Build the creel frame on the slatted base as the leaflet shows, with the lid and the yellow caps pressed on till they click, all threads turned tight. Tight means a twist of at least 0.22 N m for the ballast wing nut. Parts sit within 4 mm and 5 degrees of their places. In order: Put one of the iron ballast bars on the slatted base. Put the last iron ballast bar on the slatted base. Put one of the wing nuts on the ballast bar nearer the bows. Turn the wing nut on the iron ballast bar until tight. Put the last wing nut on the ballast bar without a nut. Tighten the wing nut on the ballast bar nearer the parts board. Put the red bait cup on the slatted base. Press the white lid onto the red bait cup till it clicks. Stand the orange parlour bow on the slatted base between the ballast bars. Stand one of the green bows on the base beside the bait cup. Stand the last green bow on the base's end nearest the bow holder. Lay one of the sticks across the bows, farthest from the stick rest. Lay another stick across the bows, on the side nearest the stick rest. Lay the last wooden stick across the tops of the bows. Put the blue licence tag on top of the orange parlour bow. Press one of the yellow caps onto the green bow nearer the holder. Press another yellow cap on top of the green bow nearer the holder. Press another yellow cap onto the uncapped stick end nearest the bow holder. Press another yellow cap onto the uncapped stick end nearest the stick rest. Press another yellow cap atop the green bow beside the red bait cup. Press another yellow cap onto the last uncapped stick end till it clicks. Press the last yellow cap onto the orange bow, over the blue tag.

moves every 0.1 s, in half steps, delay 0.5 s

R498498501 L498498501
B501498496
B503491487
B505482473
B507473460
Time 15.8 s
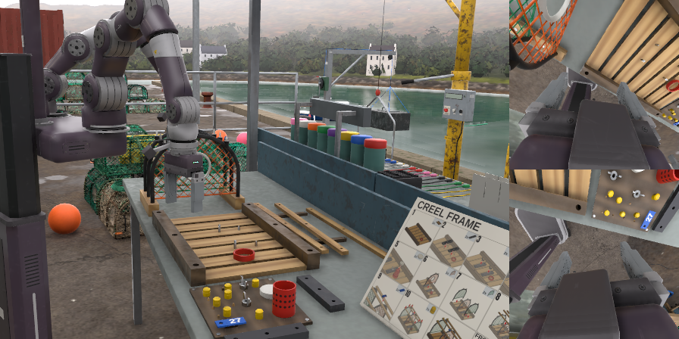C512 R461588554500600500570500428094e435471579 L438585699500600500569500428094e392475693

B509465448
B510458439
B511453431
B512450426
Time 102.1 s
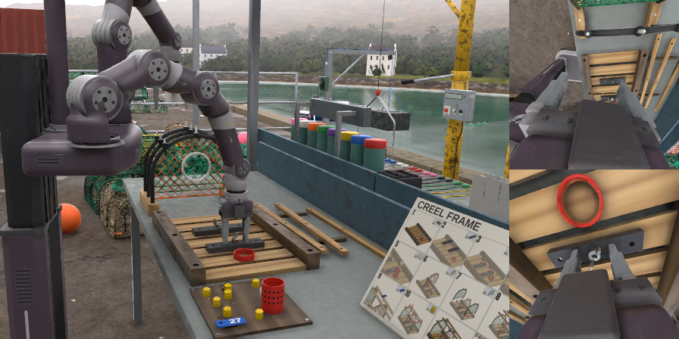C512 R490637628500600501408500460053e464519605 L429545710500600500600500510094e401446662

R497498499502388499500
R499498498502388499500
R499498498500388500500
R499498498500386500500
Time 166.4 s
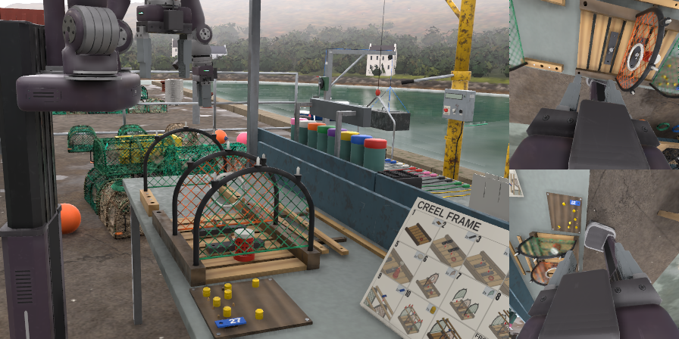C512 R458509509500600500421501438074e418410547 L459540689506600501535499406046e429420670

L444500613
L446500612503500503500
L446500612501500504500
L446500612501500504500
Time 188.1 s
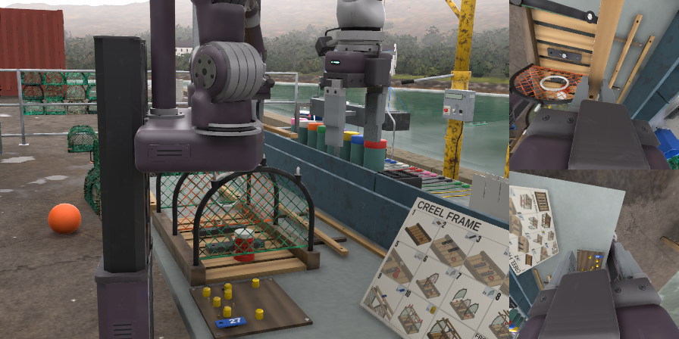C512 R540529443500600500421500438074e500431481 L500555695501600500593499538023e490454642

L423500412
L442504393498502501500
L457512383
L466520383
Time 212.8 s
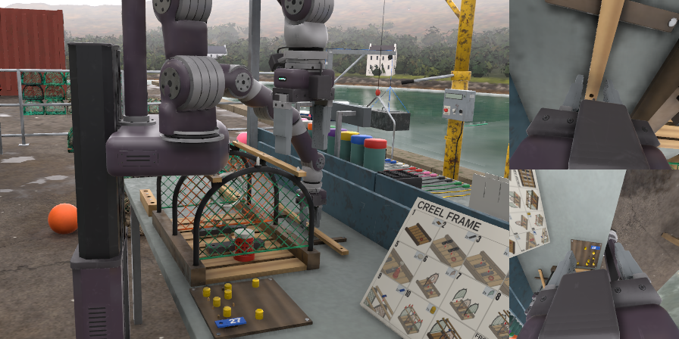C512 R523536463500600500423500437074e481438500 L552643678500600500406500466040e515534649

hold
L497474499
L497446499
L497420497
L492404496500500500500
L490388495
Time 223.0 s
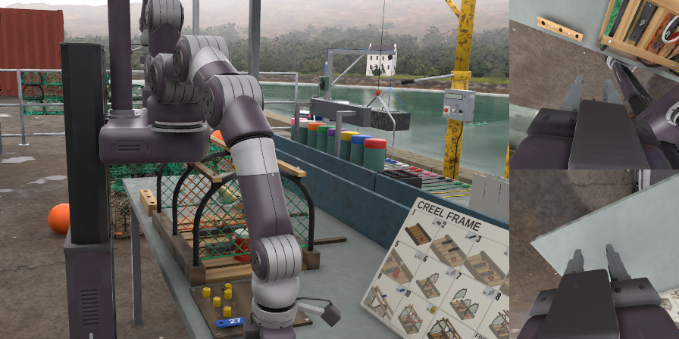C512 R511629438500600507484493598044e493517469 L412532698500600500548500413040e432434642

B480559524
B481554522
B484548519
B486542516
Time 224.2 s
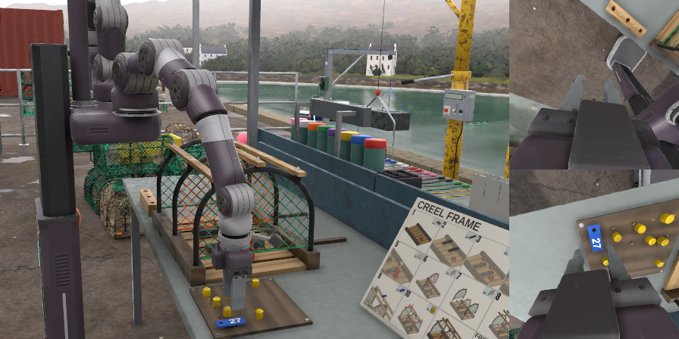C512 R493628511499600507466493594044e469517539 L348533748500600500563500423040e377434698

hold
hold
hold
hold
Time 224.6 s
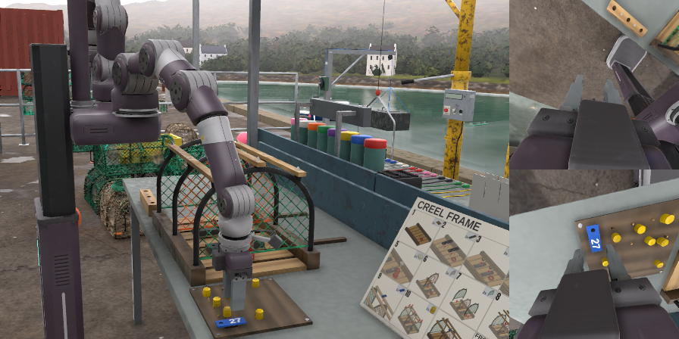C512 R494629510499600507466493594044e468517541 L349532747500600501564501423040e376434699

R502518506494500500496
R501538510489500498500
R501550510489500499500
R502550506493500498500
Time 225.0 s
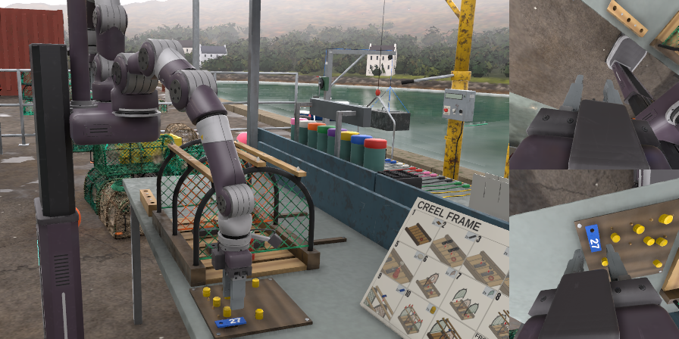C512 R493629511499600507466493594044e468517541 L348532748500600500564500423040e376434699

R501540504496500499500
R499526503
R499512503
R500504500500500500460
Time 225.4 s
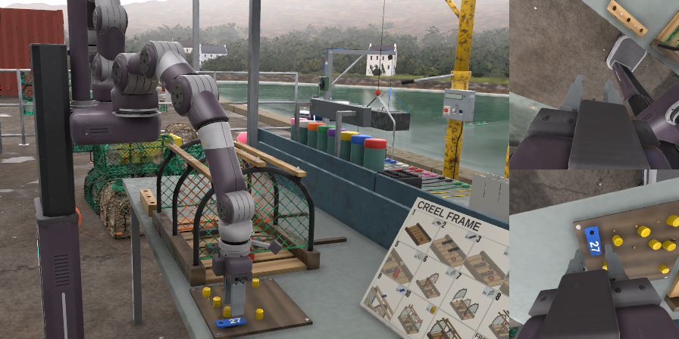C512 R494634512500600503466497594040e469520542 L348532747500600500564500423040e376434699

hold
hold
hold
hold
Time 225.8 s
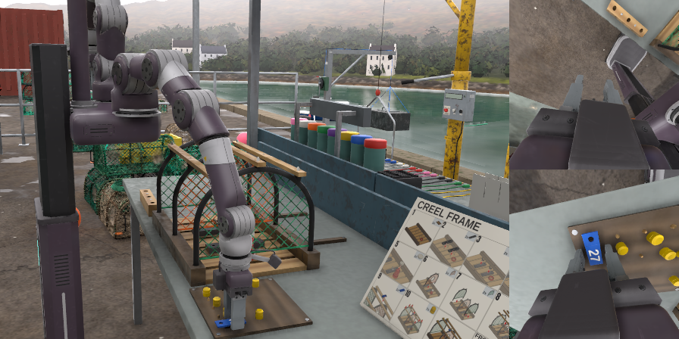C512 R494643512499600500466499594040e469528543 L348532747500600500564500423040e376434699

hold
R499480503
R499456503
R501426502500494500500
R499406504500482500500
R499388509500464500500
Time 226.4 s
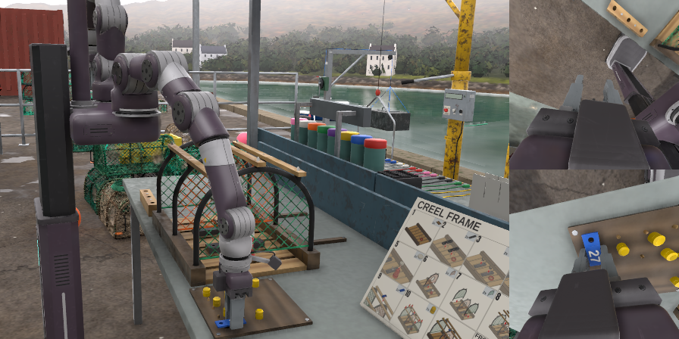C512 R494643512499600500466499594025e469529543 L348532747500600500564500423040e376434699

R498376511503450501500
R498372511503442501500
R498372511503440501500
R498374511501440502500
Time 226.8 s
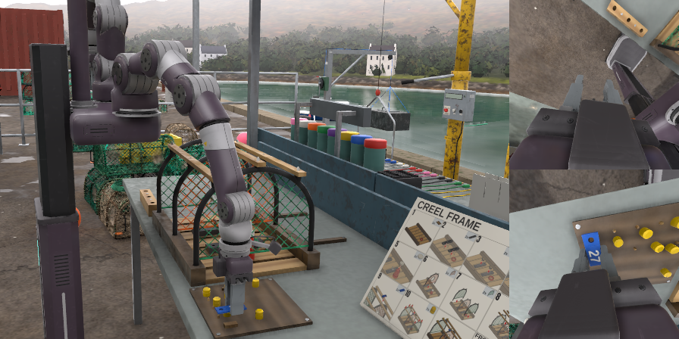C512 R494632512500600500463500593025e470519543 L348532747500600500564500423040e376434699

R498372511501440502500
R498372513503440501500
R498374518503440501500
R496378531501440502500
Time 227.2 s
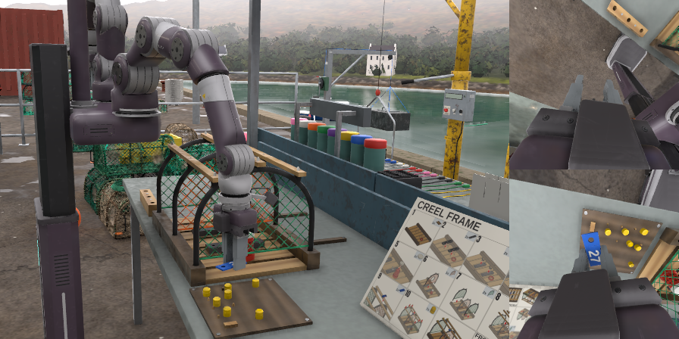C512 R493606514501600499432501573025e468495545 L348532747500600500564500423040e376434699

R492388549501438502500
R489412578503440501500
R487434602503440501500
R484462618501440502500
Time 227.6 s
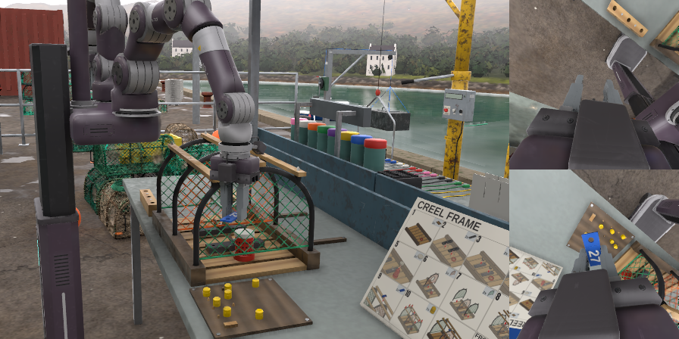C512 R493579516501600499407501537025e464473552 L348532747500600500564500423040e376434699

R484484626503438501500
R483496629503438501500
R482498625503440501500
R482500625503440501500
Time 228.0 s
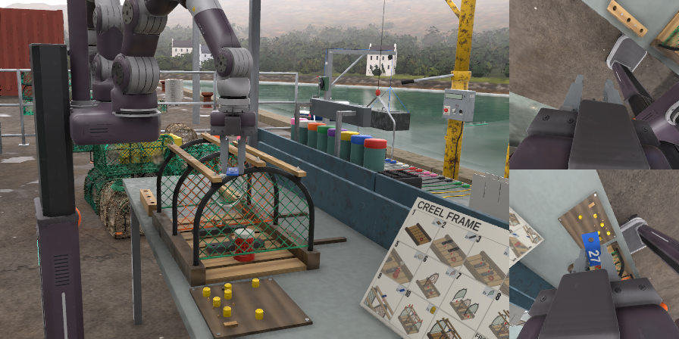C512 R491558529501600499400501494025e457455564 L348532747500600500564500423040e376434699

R483500627503440501500
R483500627503440501500e486478551 Le500502500
R483498627503438501500e493476547 Le500504500
R484498624503438501500e492484545
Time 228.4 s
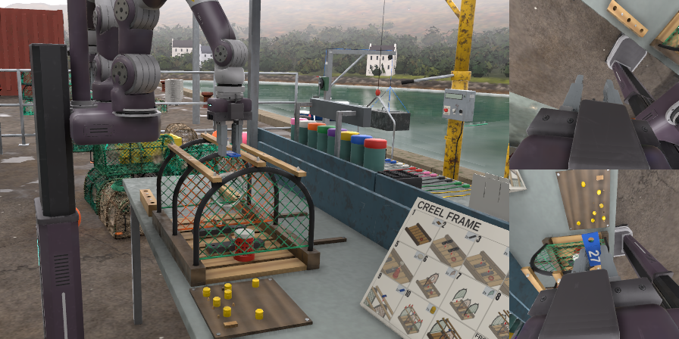C512 R488555555501600498412500452025e451446580 L348532748500600500564500423040e376434699

R484500624504440501500e497488546 Le500502500
R483500627504440501500
R484500626503440501500
R484500626503440501500
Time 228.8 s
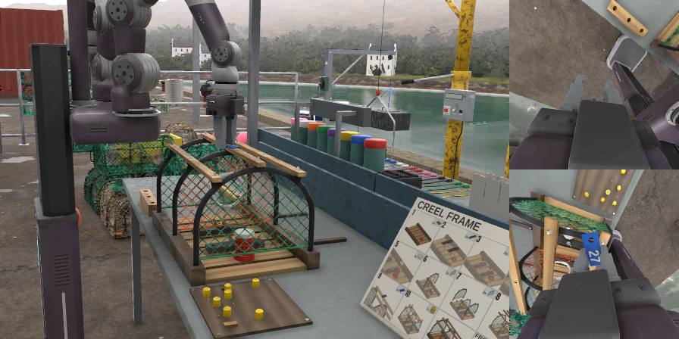C512 R484555582500600498441499419025e446442593 L348532748500600500564500423040e376434699

R484500626505440502500
R482500620505442502500
R486502606503448501500
R490514580503464501500
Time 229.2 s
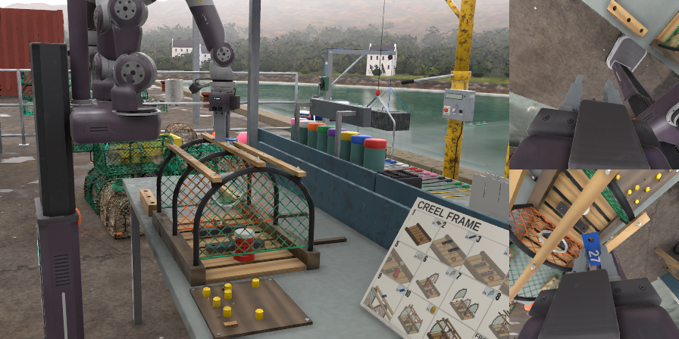C512 R481555608501600498482498402025e445438603 L348533748500600500564500423040e376435699

R494526549503482501500
R498522524503492501500
R500512506
R502506499
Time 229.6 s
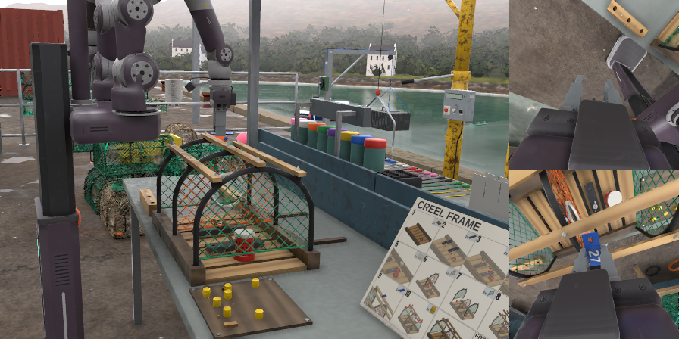C512 R477555634501600498524498403025e445439614 L348533748500600500564500423040e376435698

R501502497
hold
hold
hold
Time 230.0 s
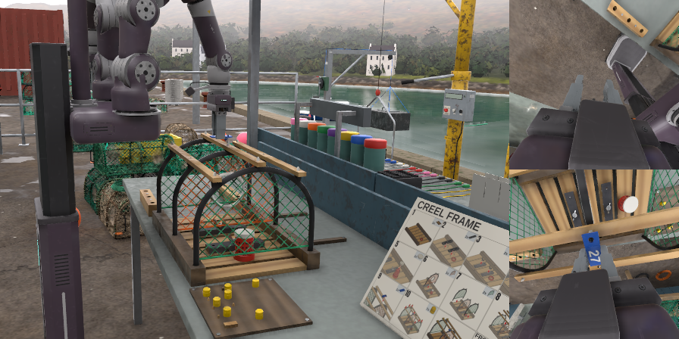C512 R476559644500600499536499407025e448443621 L348533748500600500564500423040e376435698

hold
R501500497
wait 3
R499502498
R499506498501500497500
R500508500
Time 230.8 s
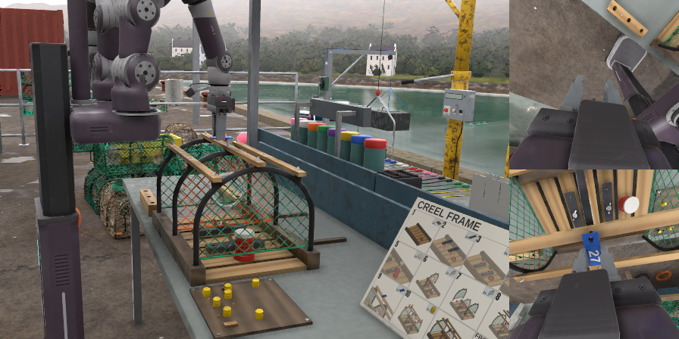C512 R476560644500600499536499407025e448443622 L348533748500600500564500423040e376435699

R500508500
R500510500
R499512498
R499512498
R501510497
R499510498
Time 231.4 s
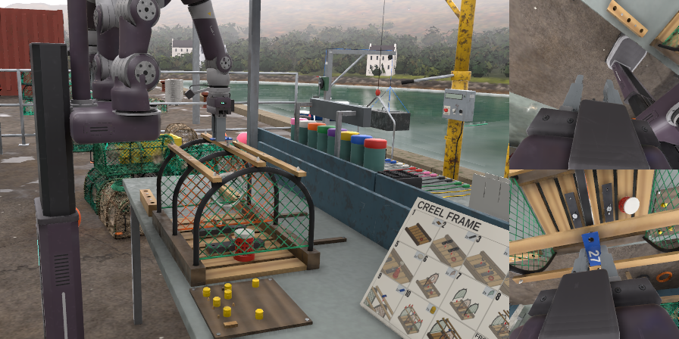C512 R476561644501600500537499407025e449444622 L348533748500600500564500423040e376435698

R499508498
hold
R499500498500500500511
hold
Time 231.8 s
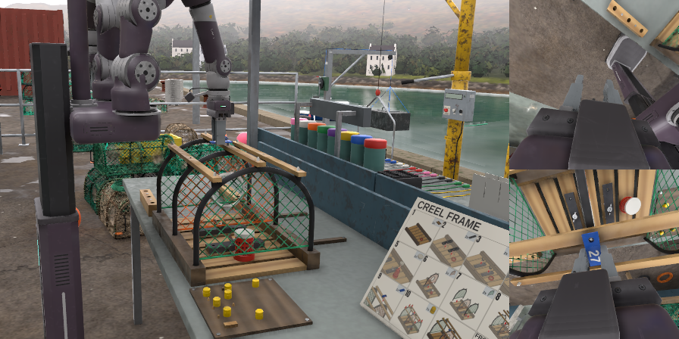C512 R476564644502600500536499407025e450445623 L348533748500600500564500423040e376435698

hold
hold
hold
hold
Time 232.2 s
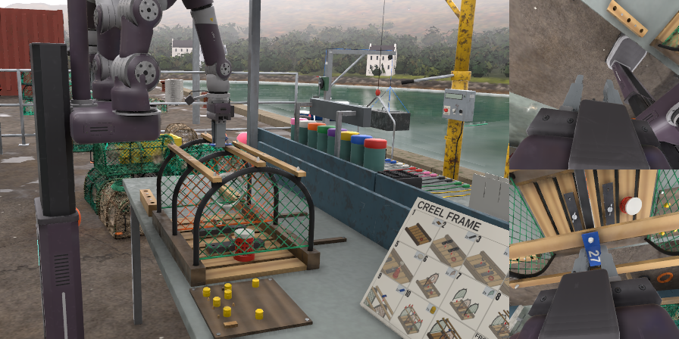C512 R476565644501600500536499407025e451446624 L348533748500600500564500423040e376435698

R501484497
R502468493
R508458470500502500500
R517458439500506500500
R525472407500510500500
R530490386499512498500
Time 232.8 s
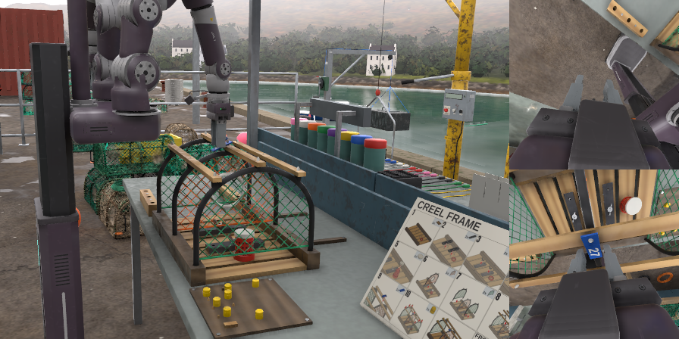C512 R476565644501600500536499407036e451446624 L348533748500600500564500423040e376435698

R534500378499514498500
R533502376499514498500
R533502374499514496500
R533500376497514497500
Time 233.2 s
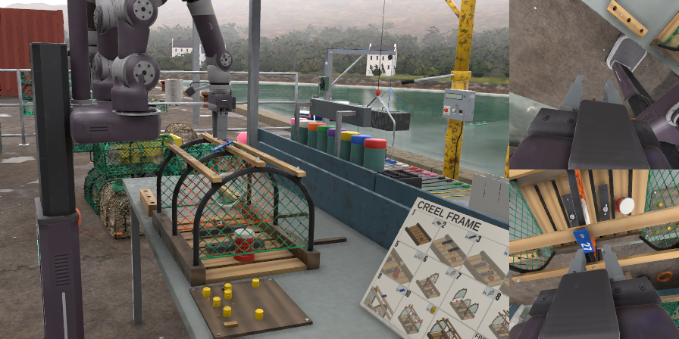C512 R478557638502600500535500406036e447441617 L348533748500600500564500423040e376435699

R533500374497516497500
R533500374497516497500
R533500374497514497500
R535500374497514497500
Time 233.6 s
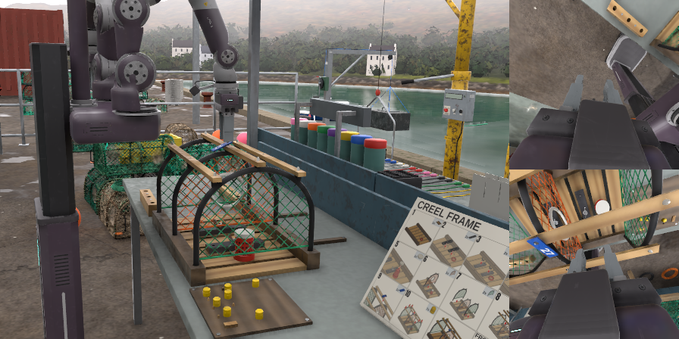C512 R484556613503600502526501403036e448440606 L348532748500600500564500423040e376435699

R535502374497514497500
R535502374497514497500
R533502376497514497500
R531508377497514499500
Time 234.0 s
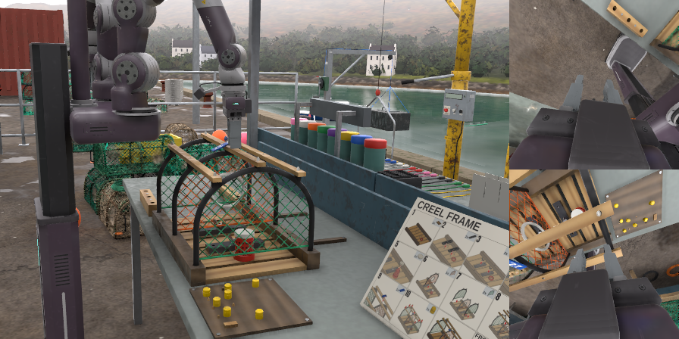C512 R491556587505600502515501401036e452441594 L348532748500600500564500423040e376435699

R531524381497516499500
R530548390497516497500
R524578411497514497500
R518602437497514497500
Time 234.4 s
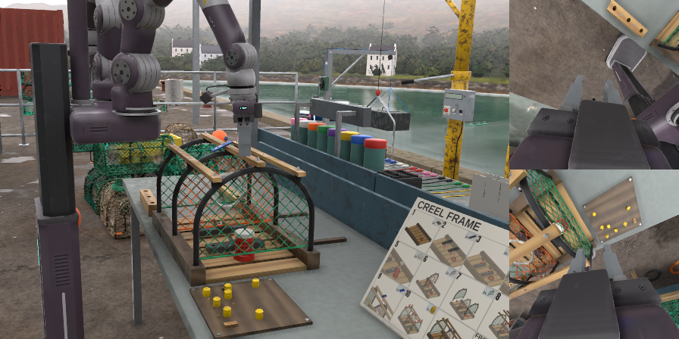C512 R498556561507600501505501400036e457445582 L348532748500600500564500423040e376435699

R510616463497514497500
R504622480497514497500
R500626487496516495500
R501626491498516494500
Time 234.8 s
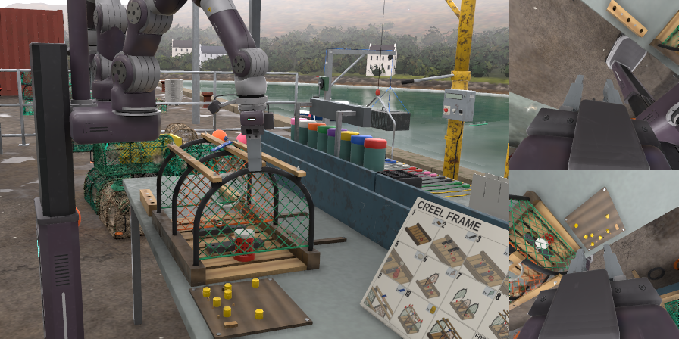C512 R505561536508600500494501400036e463455567 L348532748500600500564500423040e376435699

R501626491499514496500
R501622491497514497500
R502614493497512497500
R500598494497510497500
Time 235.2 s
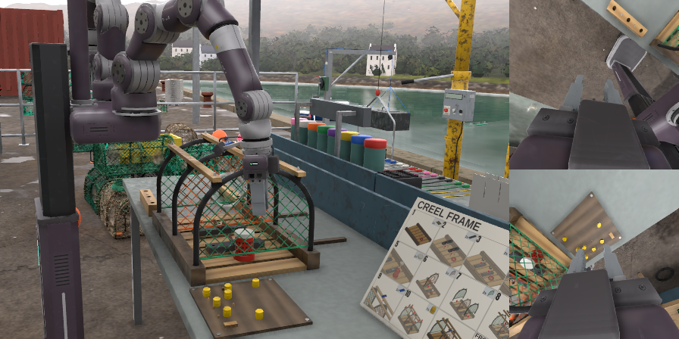C512 R508585526509600499484500401036e471473556 L348532747500600500564500423040e376435699

R501572496499508496500
R499550498499506496500
R498526501497504499500
hold
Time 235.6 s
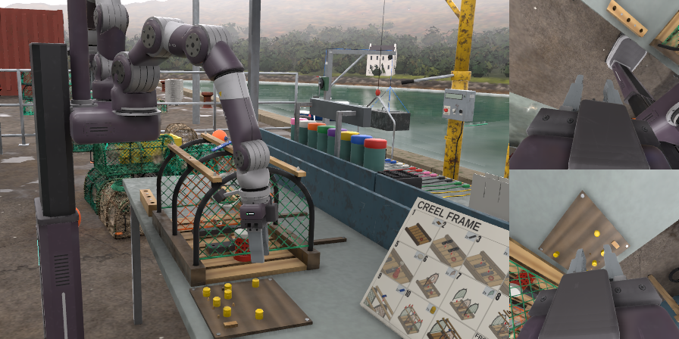C512 R508612523511599497474500404036e476495550 L348532747500600500564500423040e376435699

hold
hold
hold
hold
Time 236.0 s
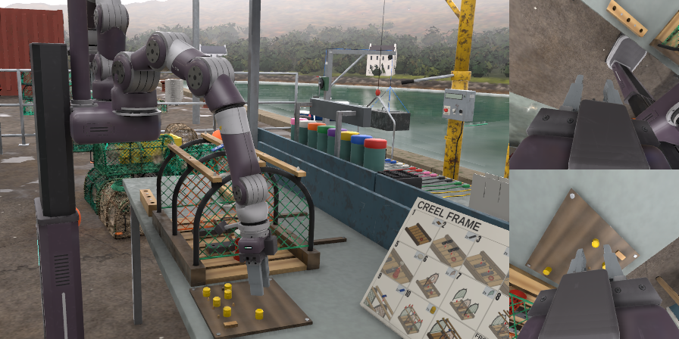C512 R508628522513599496468500405036e477511548 L348532747500600500564500423040e376435699

R499498503
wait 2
R500518500
R499538498502500499500
R501548497
R501548497
